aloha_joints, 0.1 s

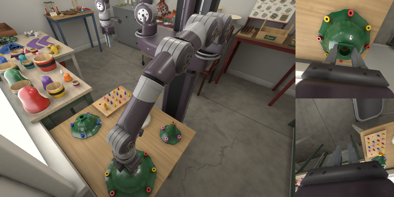R joints 64 12 19 132 0 16 -57, 172 -420 1053, 0 0 -100, 13 99 0, 22. L joints 1 82 6 45 0 48 0, 599 194 870, -1 0 -100, -1 100 0, 44. Torso joints 832. Base. Camera 695 363 1429, -55 -46 -70, -65 76 1
[0.010, 1.424, 0.097, 0.794, -0.004, 0.834, 0.000, 0.47, 1.123, 0.213, 0.337, 2.311, -0.004, 0.277, -0.989, 0.23, 0.832, 0.000, 0.000, 0.000]

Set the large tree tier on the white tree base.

[0.008, 1.339, 0.116, 0.860, -0.006, 0.834, 0.003, 0.36, 1.127, 0.213, 0.337, 2.311, -0.001, 0.276, -0.996, 0.23, 0.832, 0.000, 0.000, 0.000]
